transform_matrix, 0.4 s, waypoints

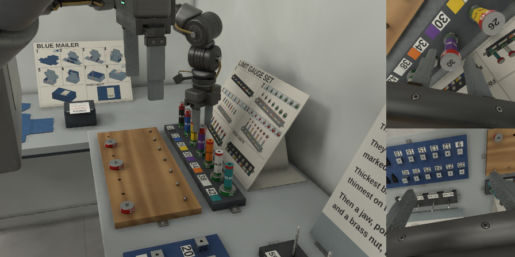R 312 -154 386, 0 0 -100, 0 100 0, 110. L 599 236 104, 0 0 -100, 91 42 0, 42. Base. Camera 172 -652 540, 37 83 -41, 92 -40 3
right matrix: -1.000 0.000 0.000 0.312 0.000 1.000 0.000 -0.154 0.000 0.000 -1.000 0.386; gripper: 0.110
left matrix: -0.419 0.908 0.002 0.599 0.908 0.419 -0.004 0.236 -0.005 0.000 -1.000 0.104; gripper: 0.042
base: 0.000 0.000 0.000

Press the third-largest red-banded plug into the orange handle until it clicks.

right matrix: -1.000 0.000 0.000 0.311 0.000 1.000 0.000 -0.154 0.000 0.000 -1.000 0.386
left matrix: -0.420 0.908 0.002 0.599 0.908 0.420 0.001 0.236 0.000 0.002 -1.000 0.110
base: 0.001 0.000 0.000
